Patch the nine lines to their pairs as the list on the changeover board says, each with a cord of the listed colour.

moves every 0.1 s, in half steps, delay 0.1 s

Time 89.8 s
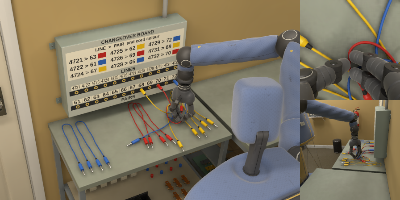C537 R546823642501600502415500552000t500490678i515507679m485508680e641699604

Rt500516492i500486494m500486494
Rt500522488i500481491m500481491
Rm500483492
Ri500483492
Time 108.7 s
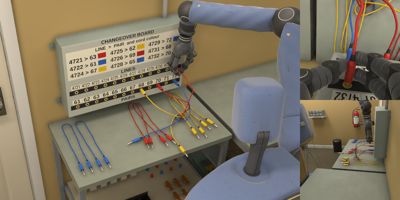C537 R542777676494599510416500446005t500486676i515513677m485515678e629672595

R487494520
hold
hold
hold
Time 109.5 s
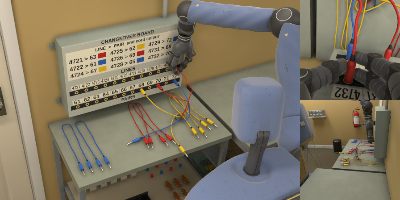C537 R541777679493599511416500446006t500485676i515513677m485515678e628672596

Rt500491501i500509501m500507500
Rt500493501
Rt500497500i500503500m500502500
R502494495t500501500i500500499
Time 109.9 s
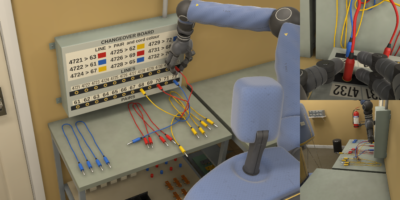C537 R540777679493599511416500446023t500476677i515522678m485521678e628672596

R506480489500498500500t500501500i500499500
R510464477500494500500t500501500
R524452447499480498500e536470481
R538454418496464495500t500499500i500501500m500501500e552462473
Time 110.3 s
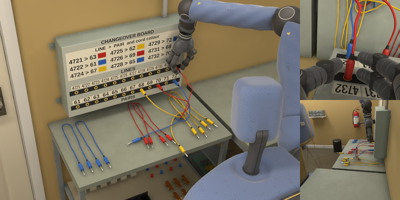C537 R542772675493599511418500443022t500477677i515521678m485521678e634667593

R541466402493446494500e555466472
R535482398493430494500e548470474
R519494408493424494500
R505502421496422495500e525504497
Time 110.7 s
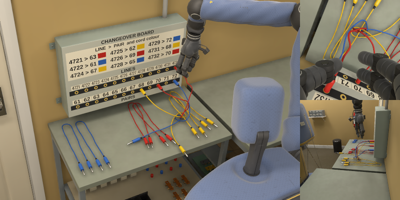C537 R550766655493600505451501413023t500476677i515522678m485522678e646659586

R495506427497420497500e519512503
R492508432497420497500e507500497
R490504433499422498500e501488491
R490504433499422498500e506502500
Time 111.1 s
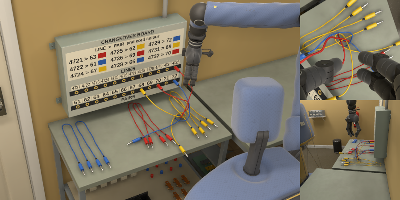C537 R549768639494600500510501400024t500476677i515522678m485522678e649658584

R490502433497422499500e507512508
R491508435497422499500
R492506436499422498500
R490504433500422500500
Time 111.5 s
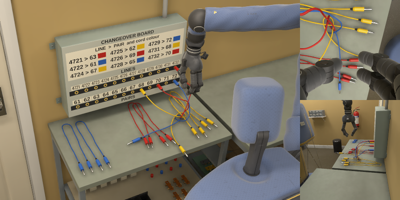C537 R547770625496600497564500423024t500476677i515522678m485522678e650658584

R490504433500424500500
R491506435499424498500e495504504
R491510435499422498500e495510509
R491524435500422500500e491504506
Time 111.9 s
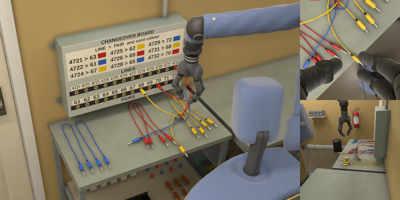C537 R545771611499600496596500473024t500476677i515522678m485522678e649657583

R491552435500426500500e484508509
R492580436498430501500e475522519
R493598451498444501500
R497600465500460500500
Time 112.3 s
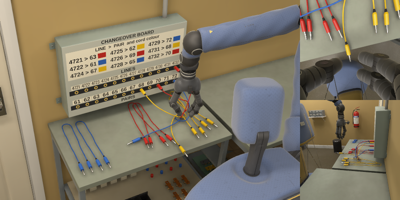C537 R544786597501600496596500528024t500476677i515522678m485522678e643660587

R499578475500476500500e486556536
R497548482498486501500e503558533
R500520489e506538521
R500504496501498502500e505516507
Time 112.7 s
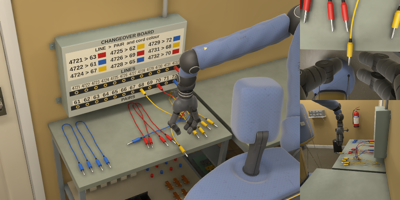C537 R543801593502600496590500544024t500476677i515522678m485522678e641670593

Re505506502
hold
R499500498
R500518496t500504499i500497499m500497499e509538516
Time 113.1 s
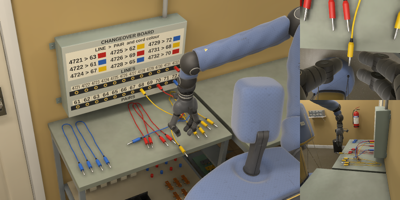C537 R543802593502600496589500545024t500476677i515522678m485522678e641670593

R500540496501502502500t500502500i500498500m500498500e514566529
R500566496501504504500t500505498i500496499m500496499
R502582495502504506500t500499500i500500501m500500501
R501574493
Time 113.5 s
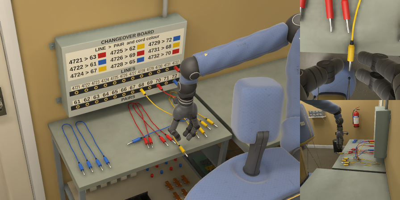C537 R543813593500600497590501543017t500480676i515520678m485520677e642683599

R500554496t500498501
R499534498
R499524496
hold
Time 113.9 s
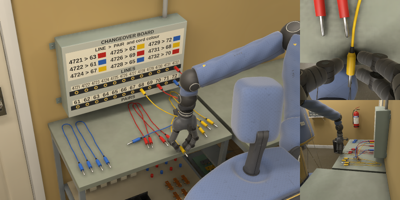C537 R544825592499600497591502542020t500478676i515520678m485521678e641689601

R499508496t500504500i500496500m500494499
Rm500494500
Rt500505500
Rt500504500i500497501m500495500
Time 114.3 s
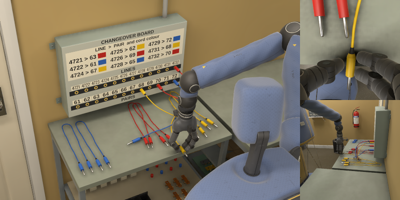C537 R543825592499600498591502542014t500481676i515518677m485516678e641689601

Rt500504500i500497501m500495500
Rt500499500i500497501m500494500
Rt500501500i500501501m500499500
Rt500506498i500498499m500496498
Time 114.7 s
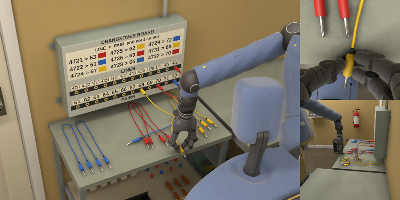C537 R543825592498600498591503542011t500481677i515516677m485513679e642690601

Rt500513495i500494498m500492496
Rt500517493i500490496m500488494
Rt500515494m500489495
hold
